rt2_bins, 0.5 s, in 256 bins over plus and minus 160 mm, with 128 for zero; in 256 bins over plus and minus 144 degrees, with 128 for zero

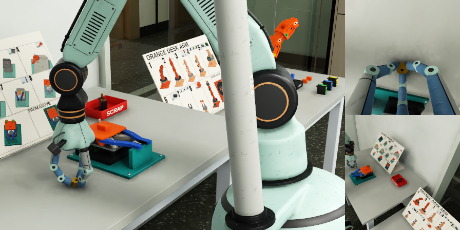R 346 183 867, 0 -1 -100, 98 -21 0, 19, tips 0 -18 146, 15 9 146, -15 9 146. Base. Camera -450 970 1443, 52 -78 -35, -83 -56 1

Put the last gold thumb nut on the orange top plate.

0 129 127 135 128 128 130 248 128 128 128 128 128 128 128 128 128 128 128 128
